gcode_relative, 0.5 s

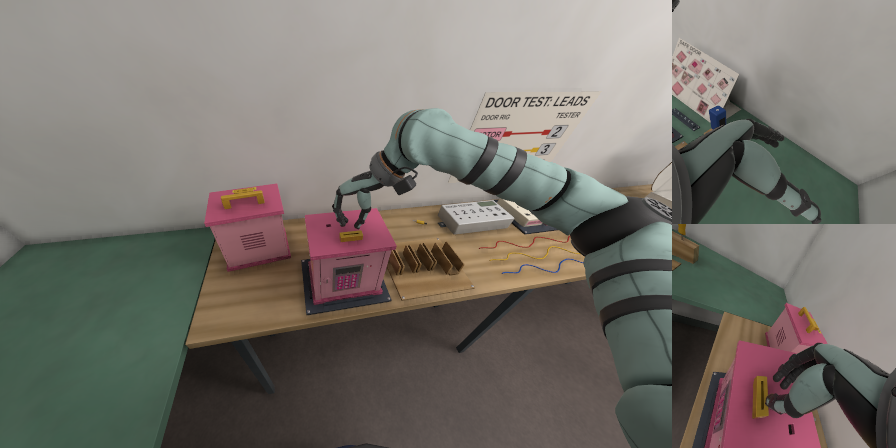R 507 -113 225, -16 4 -99, 57 82 -6, 16, tips 13 25 104, 20 53 105, 5 53 105. L 363 441 410, 73 47 -50, 66 -67 33, 81, tips 13 10 103, 18 -89 104, 3 -89 105. Base. Head -10 32. Camera 172 -15 528, 73 -15 -67, -17 -98 3

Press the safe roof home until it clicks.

T1 G91 G1 X6.4 Y-0.2 Z0.6 A-1.6 B-2.9 C-19.3 S12.8
T1 M100 (thumb) -0.5 0.8 1.1
T1 M100 (index) 0.5 -1.6 0.1
T1 M100 (middle) 0.0 -0.2 0.7
